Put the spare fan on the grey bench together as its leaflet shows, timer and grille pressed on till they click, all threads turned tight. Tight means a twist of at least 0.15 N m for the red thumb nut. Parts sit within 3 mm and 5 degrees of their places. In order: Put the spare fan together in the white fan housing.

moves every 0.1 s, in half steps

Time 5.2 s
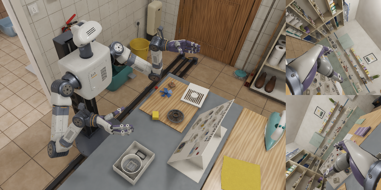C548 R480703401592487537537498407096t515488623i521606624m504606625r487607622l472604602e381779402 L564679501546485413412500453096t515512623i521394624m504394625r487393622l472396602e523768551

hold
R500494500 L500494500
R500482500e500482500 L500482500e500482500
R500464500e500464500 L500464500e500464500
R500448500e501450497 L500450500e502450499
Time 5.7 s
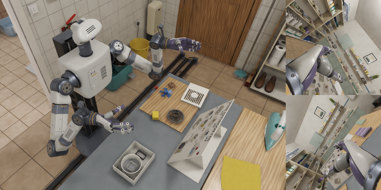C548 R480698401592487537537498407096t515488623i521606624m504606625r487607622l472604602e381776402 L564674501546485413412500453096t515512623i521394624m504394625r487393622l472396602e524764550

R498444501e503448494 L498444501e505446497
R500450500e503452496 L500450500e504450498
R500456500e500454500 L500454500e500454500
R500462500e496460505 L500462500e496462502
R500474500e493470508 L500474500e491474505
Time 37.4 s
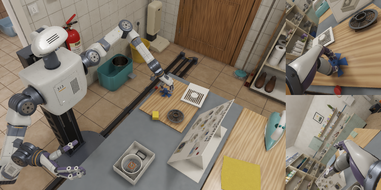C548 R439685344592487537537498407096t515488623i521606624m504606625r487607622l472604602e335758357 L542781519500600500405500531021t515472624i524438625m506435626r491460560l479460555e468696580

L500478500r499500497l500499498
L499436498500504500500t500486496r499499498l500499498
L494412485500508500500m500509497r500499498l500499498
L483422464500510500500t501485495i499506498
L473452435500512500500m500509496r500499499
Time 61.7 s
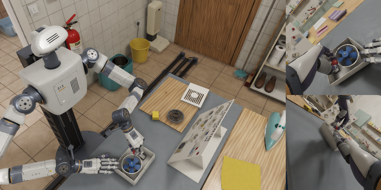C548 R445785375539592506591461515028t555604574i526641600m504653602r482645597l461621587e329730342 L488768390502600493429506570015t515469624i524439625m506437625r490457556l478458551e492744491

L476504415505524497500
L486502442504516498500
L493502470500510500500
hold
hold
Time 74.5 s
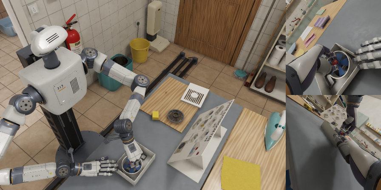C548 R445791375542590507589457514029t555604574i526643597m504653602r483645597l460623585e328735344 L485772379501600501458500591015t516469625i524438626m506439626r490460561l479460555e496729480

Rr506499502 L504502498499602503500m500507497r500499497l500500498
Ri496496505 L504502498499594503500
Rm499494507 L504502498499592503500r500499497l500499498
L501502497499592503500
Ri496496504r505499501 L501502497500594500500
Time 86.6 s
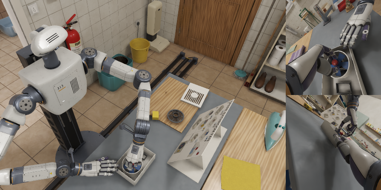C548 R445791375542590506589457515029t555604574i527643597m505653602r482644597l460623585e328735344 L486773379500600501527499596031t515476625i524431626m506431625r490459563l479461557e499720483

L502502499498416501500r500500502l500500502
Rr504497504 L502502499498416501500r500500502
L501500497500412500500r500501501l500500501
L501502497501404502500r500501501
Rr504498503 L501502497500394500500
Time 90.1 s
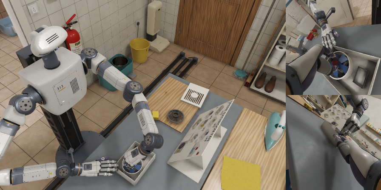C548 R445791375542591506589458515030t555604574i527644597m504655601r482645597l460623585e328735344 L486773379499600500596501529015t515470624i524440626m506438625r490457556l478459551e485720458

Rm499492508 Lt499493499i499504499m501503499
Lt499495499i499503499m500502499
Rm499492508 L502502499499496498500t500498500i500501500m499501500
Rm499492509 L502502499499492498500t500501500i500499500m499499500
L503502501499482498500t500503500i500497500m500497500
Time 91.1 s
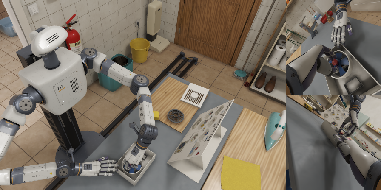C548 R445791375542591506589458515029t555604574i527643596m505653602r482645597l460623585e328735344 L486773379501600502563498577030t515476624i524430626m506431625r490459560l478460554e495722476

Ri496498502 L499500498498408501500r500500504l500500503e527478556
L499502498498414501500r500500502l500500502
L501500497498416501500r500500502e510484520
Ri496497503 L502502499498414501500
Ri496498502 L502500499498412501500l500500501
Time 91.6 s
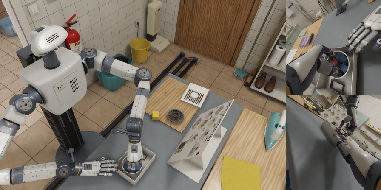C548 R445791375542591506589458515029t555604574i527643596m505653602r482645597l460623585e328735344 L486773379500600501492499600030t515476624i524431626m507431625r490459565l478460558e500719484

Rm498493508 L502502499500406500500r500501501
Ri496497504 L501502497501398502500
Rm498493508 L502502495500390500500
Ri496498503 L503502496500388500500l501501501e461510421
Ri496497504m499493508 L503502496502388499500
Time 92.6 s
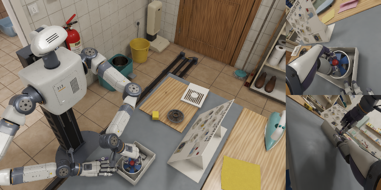C548 R445791375542591506589458515030t555604574i527644597m504654601r482645598l460623585e328735344 L486773379499600499400499493020t515471625i524437626m507435626r490460566l479461560e484724458

Rr505496504 L502502499502504499500t500501500i500502499m500506500
Ri496496504m498491509r505495505 L502502499502510499500t500499500i499504499m500501500
R498516501i496496504r505496504 L502502499500532500500t501494498i499505498m499502498l500500499
Ri496497503r505499501 L501502497501570502500t501488497i499507498m499503498r500500497l500500498e542486550
Ri497499500r505500500 L502502499501602502500t501488497i499508498l501500497
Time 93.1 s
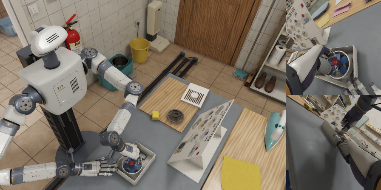C548 R445791375542590506589457515028t555604574i526643597m504652603r482644598l460623585e328735344 L486773379500600500401500516017t515470624i524438626m506439625r490460565l479461559e488723463

Rm499492508 L501502502501616502500t501488497m500504499r500500497
L500502500500618500500t501488496i498509497r500500497l501499497e548486588
Ri497498502 L500502500498618501500m500504498r500500497
Ri497499502 L500502500498612501500r500500497l500500498e530474561
Rr505499500 L502502499499600503500r500500497l500500498
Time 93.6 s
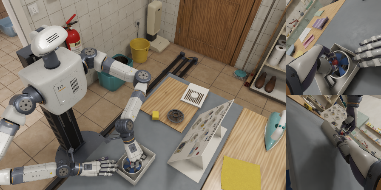C548 R445791375542591506589458514029t555604574i527644596m504653602r482645597l460623585e328735344 L486773379500600501461499592015t515469624i524439626m506439625r490460561l479461555e499719482

Ri497498503 L502500499499588503500
Rm499492509r505499501 L502500499499584503500t501488497r500499497l500499498
Rr505498502 L502500499498582501500
Ri497498502m499492509r505499501 L504502498500582500500
Rm499492509r505499502 L503502496500586500500r499499499l500499499
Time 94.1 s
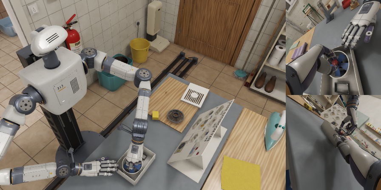C548 R445791375542591506589458515030t555604574i527644597m504654601r482645597l460623585e328735344 L486773380500600501533499595015t515470624i524439626m506439625r491460557l479460552e499719482

Rr505498503 L501502497500594500500
Rr505498502 L502500499500598500500
Rr505499502 L502500499502604499500t500488497m500503499r500498499l500499499
Rm499492509 L502502499502596499500
L499502498500562500500
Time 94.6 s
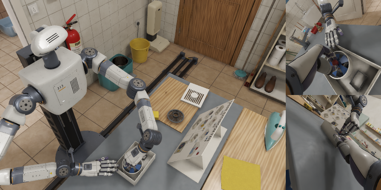C548 R445791375542591506589458514030t555604574i527644596m504655600r483645598l460623585e328735344 L486773379501600500592499539016t514470624i524439626m506439625r490458556l478458551e488721462

Rm499490510r505499501 L502500499
Rr504499500
Rr504500500 L503502501502500499500
Rr504499500
Ri497498503r504499501
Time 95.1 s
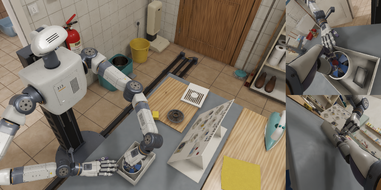C548 R445791375542591506589458514029t555604574i527644596m504653602r483645597l460623585e328735344 L486773379501600500596499529016t514470624i524439626m506439625r490457556l478458551e486720459

L504502498500498500500t501494499i499504499m500502500
L504502498500494500500t500501500i500499500m500499500
Ri497496504r504498502 L504502498501486502500t500502500i500497500m500498500
Ri497495505 L503502501501478502500t500504500i500496500m500495500
Ri497496504 L502502499500452500500t501506500i500492500m500493500r500501502l500501502
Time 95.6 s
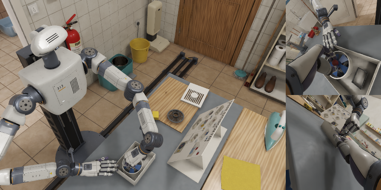C548 R445791375542591506589458515029t555604574i527643597m504653602r482645597l460623585e328735344 L486773379500600501593500537021t514472624i524436626m506437625r490457556l478458551e487721461

Ri498498501m499492509 L502502499500420500500i500494500m500494500r500501504l500501503e551512586
Rr504498502 L503502501498402501500t501502500r500503505l501502506
L501500502498400501500r500501506l500501504
Ri498497503r504498503 L499500498498406501500r500500504l500500503
Rr504497503 L498500496498412501500r500499503l500500502
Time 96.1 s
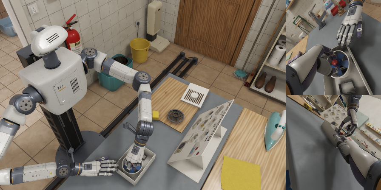C548 R445791375542591506589457514029t555604574i527643596m504654602r483645597l460623585e328735344 L486773380500600501541499591031t515476624i524430626m506431625r490460563l478460557e498721481

Rm499492509r504498503 L499502498498416501500r500500502
Rr504498502 L502500499498416501500r500500502
Rm499492508 L501502497498414501500l501500501
Ri497497504m499493508 L501502497500412500500r500500501
Rm499493508r504499502 L501502497501404502500
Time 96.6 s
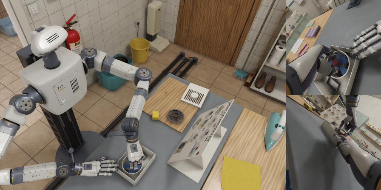C548 R445791375542591506589458514029t555604574i527643597m504654602r483645597l460623585e328735344 L486773380500600500469500595031t515476624i524430626m506431625r490459565l479460559e499718483

Rm499491509 L503502496500396500500l500501501
Ri498498503m499492509 L503502496500388500500
Rr504499501 L501502497502388499500e456510415
Rm499491509r504500500 L502502499503386501500
Ri498499501m499491509 L502502499502390499500t500495500i500506500m500504500
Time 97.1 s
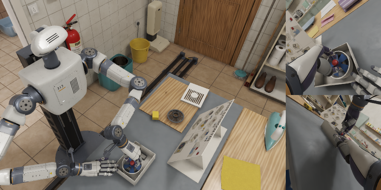C548 R445791375542591506589458514030t555604574i527644597m504655601r483645598l460623585e328735344 L486773379499600499405500531031t515476624i524430626m506431625r490459566l479461559e491722467

Rm499491509 L500504500502418499500m500505500
Rm499490509 L500502500503454501500t500495500i500507500
Rr503499501 Lt500495500i500507500m500505500
Ri498498502m499490510 L502502499503498501500t500496500i500507500m500505500
Rm499490510 L500504500502508499500t500501500i499503499m500505500
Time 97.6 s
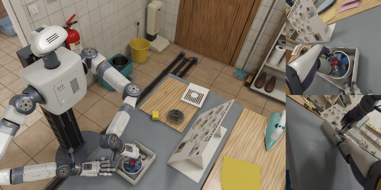C548 R445791375542591506589458514029t555604574i527644596m504652602r482645597l460623585e328735344 L486773379500600499400500492018t515471625i525439626m506438625r490459566l479461559e484724458

Ri498497502r503499500 L500504500502516499500t500498499i499504499m501500500
Rm499490510 L502504499501550502500t501489497i498507498m500503498r500500499l500500499e533486537
Ri498497503r504498501 L501502497501586502500t502479494i498511497m500506497r500500497l501500497
Ri498499502m499490510r504497502 L500502500500608500500t502474491i497515495m499511495
L500502500500614500500r500500497e550484584
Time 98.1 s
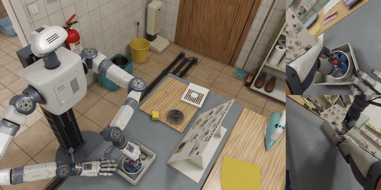C548 R445791375542591506589458515028t555604574i527643596m504652603r482645597l460623585e328735344 L486773379500600500409500542014t515469624i524440626m506439625r490460563l479461557e492722469

Ri498498503r504498502 L502502499501616502500i497515494r500500497l501500497
Rm499491510r504498503 L503502501501614502500
L503500501498606501500r500500497e525476552
Rm499492509r503497504 L503500501498594501500r500500497l500500498
Rm499492509 L502500499499586503500
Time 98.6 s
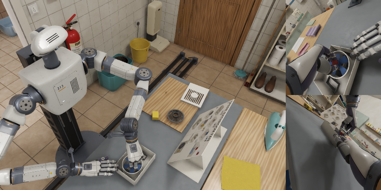C548 R445791375542591506589457515029t555604574i527643597m504653602r483644597l460623585e328735344 L486773380500600501481499598014t515468624i524440626m505439625r491460559l479461554e500716483

L504500498499584503500
Rm499493508r503497504 L504500498499582503500r499499498l500499499
R497516499 L504500498500576500500
Rr503498503 L501500497500564500500
Ri498499501r503499502 L501500497500556500500r500499499l500499499
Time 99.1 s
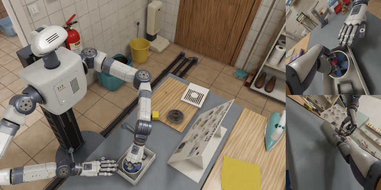C548 R445791375542591506589458515030t555604574i527643598m504655600r483644598l460623585e328735344 L486773379500600500546500589014t515468624i524440626m505439625r490459557l479460552e498720481

Rm499491510 L502500499501552502500
Rr503499501 L502500499500550500500
Rr503500500 L502502499500550500500r500498499l500499499
Rm499490510 L502502499502550499500
L502500499502550499500
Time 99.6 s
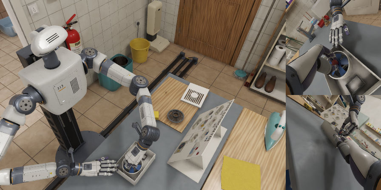C548 R445791375542591506589458515030t555604574i527643597m504655601r483645598l460623585e328735344 L486773379500600500580500561014t515468624i524440626m505439625r490457556l478458551e493722470

Ri497499501m499491509 L502500499502550499500e470486446
Rm499490509 L502500499500550500500
L502500499500542500500
Rr503499501 Lt500476491
Rm499489510 L502500499502508499500
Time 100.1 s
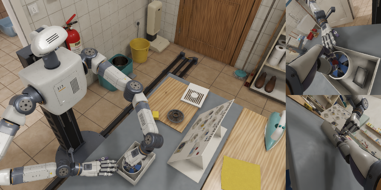C548 R445791375542591506589458515029t555604574i527644596m504652603r483645598l460623585e328735344 L486773379500600500596500529014t517469624i524440626m505440625r490457556l478458551e486720459

Rr503499500
hold
Rm499491509r503498501 Lt498476491
L502502499500514500500
Rr503499501 L502500499500530500500
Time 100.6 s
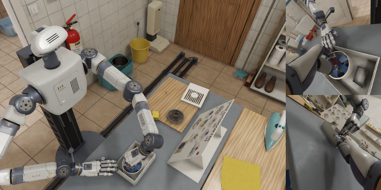C548 R445791375542591506590458515028t555604574i527643597m504651603r482645597l460623585e328735344 L486773379500600500597500526014t516469624i524440626m505440625r490457556l478458551e485719457

Rm499491509r503500501 L502502499502540499500
L502502499501540497500
Rm499491509r503499501 L502500499502528499500
Ri498498502r503498502 Lt497476491
R499516498m499491510 L500500500502504499500
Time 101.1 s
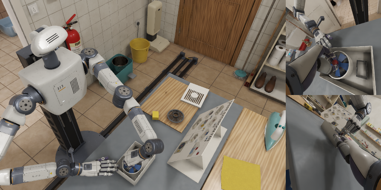C548 R445791375542591506590458515028t555604574i527643597m504652603r482645597l460623585e328735344 L486773379500600501600500501014t517469624i523440626m505440624r490457556l478458551e472715444

hold
Rm499492509 Lt495476491i498515495m501509496
Rm499493508
L502500499500500500500t497487496i499508498m500505498
Rr503498503 L504500500498496501500t500499500i499500500m499501500
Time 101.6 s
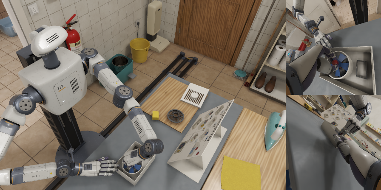C548 R445791375542591506589458515030t555604574i527643597m504654601r482644597l460623585e328735344 L486773379500600501600500500014t516469625i524440626m506439625r490457556l478458551e473715444

L504500500498488501500t500502500i499498500m499498500
L504502500498480501500t500504500i499496500m500496500
Rr503498502 L504502498500464500500t499507500i500491499m500492500r500501502l500501501e556512564
L502502499500442500500i500491499m501492500r500502504l500501503
Rm499491509 L503502501500424500500t499503500i500494499m501495500r500503505l501502506
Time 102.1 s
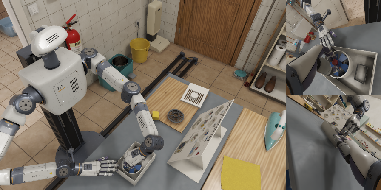C548 R445791375542591506589457515030t555604574i527643597m504654601r483644598l460623585e328735344 L486773379501600500597499526029t516476625i523431626m505432625r490458558l478459552e485719457

Ri497498502r503499502 L503502501498414501500i500499499m501499500r500501506l500501504
L502500499496418502500t499492499i500505500m501504500r500501507l501501506
Rr503499501 L499500498497440504500i500504500e532502562
Ri497498503r503500500 L498500496499468503500i500504500m500504500
Rr503499501 L501502497t500496500i500505500m500505500
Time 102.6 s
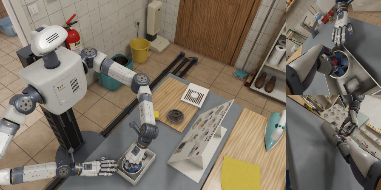C548 R445791375542591506589458515029t555604574i527643597m504653602r483644599l460623585e328735344 L486772380500600500568500574021t515470624i523433625m506434625r490460566l479461559e495721475

Rr503500500 L503504496500502500500t500502500
Rr503500499 L504502498500510500500i500504500m500505500
Rm499493507 L502502499500518500500i500505500m500499500
Ri498499501 L502502499500530500500i500505500
Rr503501498 L502504499500540500500t500497499i500501499m500502499
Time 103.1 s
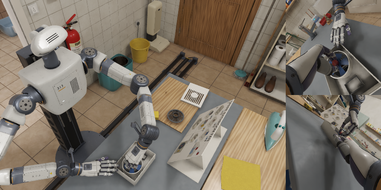C548 R445791375542591506589458515029t555604574i527643597m504653602r483644599l460623585e328735344 L486773379500600500575500566020t515472624i524439626m506436625r490460566l479461559e494721472

Rr503501498 L503502496500544500500t501489498i499504498m500507498r500500498l500500498
Rr502501497 L504502498500546500500t501487497i499505498m500508498r500500497
Rm499493508r502501497 L502500499500548500500i499507498l501500497
Rr502502496 L502500499500542500500t499487496i499509497m499507497r500500497
Rm499493508r502503495 L502502499502524499500t499485496i498510497m499507497r500500497l501499498
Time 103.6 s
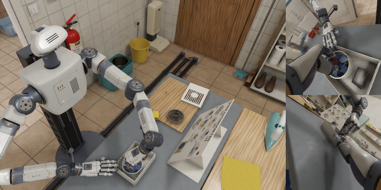C548 R445791375542591506589458515030t555604574i527644597m504654601r483644599l460623585e328735344 L486773379500600499595501532016t517469624i524438625m506439625r490460563l479461557e487720460

Rr502503493 L502502499502508499500t498483494i498511496m500508496r500500497l500500498
Ri497498502r502504492 Lt498481493i498512496m500509496r500500497l500500498
Rr502505492 Lt498480493m500510496r500500497l500500498
Rr502503494 Ll500499498
Rr501501498 L502500499500510500500r500499497l500499498
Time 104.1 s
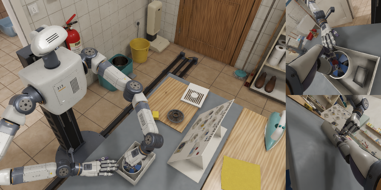C548 R445791375542591506589458515030t555604574i526644596m504655601r484649590l460623585e329734344 L486773379500600500596500528014t517468624i524439625m505439625r490460559l479460553e486720459

Rm500491510r499496506 L502500499500524500500l500499498
Rr498497507 L502502499502532499500
Ri499497503r498496507 L502502499502534499500t497480493r499499499l500499499
Rr499496506 L504502498502536499500
Rm500491509r500497504 L503500501502530499500t494480493r499498499e412474422
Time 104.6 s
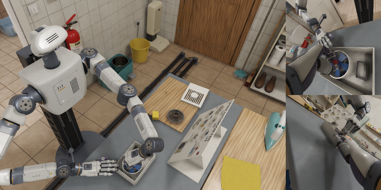C548 R445791375542591506589458515030t555604574i526643597m504654601r481646595l460623585e329734344 L486773379500600499600500504013t520468624i524438625m505440625r490459556l478458551e475716447

Rr501497504 L499500503502518499500e429478442
Ri498497503r501498502 Lt492481492i498513495
Ri498497504m500491509r502500500
R497516499r502500500 Lt491481492
Rr502498502
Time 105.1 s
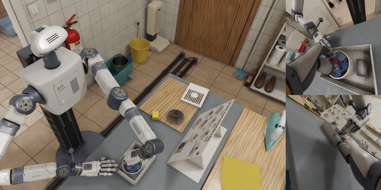C548 R445791375542591506589458515029t555604574i527644597m505653602r481645597l460623585e328735344 L486773379500600499600500496013t520468624i524439625m505441625r490457556l478458551e466713439

R497516499r503499501 L502500499500500500500
Rr503498502 Lt490481492i497511496m501508496
hold
hold
Rm499492509 L502502499500500500500
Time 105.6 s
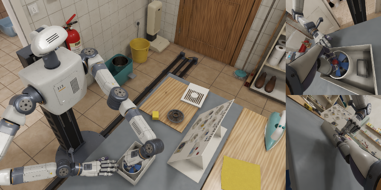C548 R445791375542591506589458515029t555604574i527643597m505653602r481645597l460623585e328735344 L486773379499600499600500497013t518468623i523438625m505441625r490457556l478458551e466713439

Lt490481493
Rm499492509r503499502
Rr504499502
Lt494484494i499510496m501508496
Rm499491509r504500500 Lt496493498i500504499m501503499
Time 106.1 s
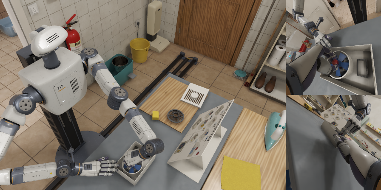C548 R445791375542591506589458515030t555604574i527643597m505654601r482645598l460623585e328735344 L486773379499600499600501497014t517468624i524438625m505441625r490457556l478458551e466713439

Rr503500499 Lt501500500i500499500m500499500
Rr504499500 Lt501503500i499497500m499497500
Ri498497503 Lt501504500i499496500m499495500
Lt499508500i499492500m500489500r500500503l501502502
Rr504498502 Lt498508500i500493500m501488500r500501504l501503503
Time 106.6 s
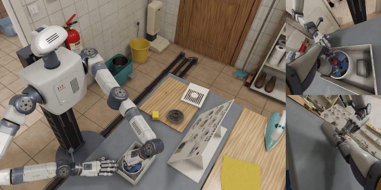C548 R445791375542591506589458515029t555604574i527643597m504653602r482645597l460623585e328735344 L486773379500600499600500497024t518473624i523433625m504435625r490457556l478459551e466713439

Rr504497503 Lt498505500m502493500r500502507l500502506
Lt498501500l500500504
Lm501501500r500499503l500500503
Ri497498503m499493508 Lr500500502l501500502
Lr500500502
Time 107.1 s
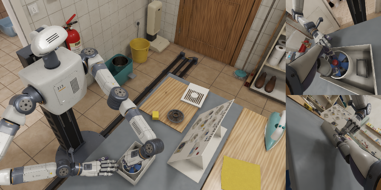C548 R445791375542591506589458515029t555604574i527643597m504653602r482644597l460623585e328735344 L486773379500600499600500497034t515478624i523428625m506428625r490459563l478461557e466713439

Ll500500502
Ri497496503
R497514499i497496504m499492508 L502496499501498502500r500501501l500500501e514504511
R497508499i497497502r504497504 L503482501503492501500e553514538
R497504499i498498501m499492508 L506470503505484502500e565510556
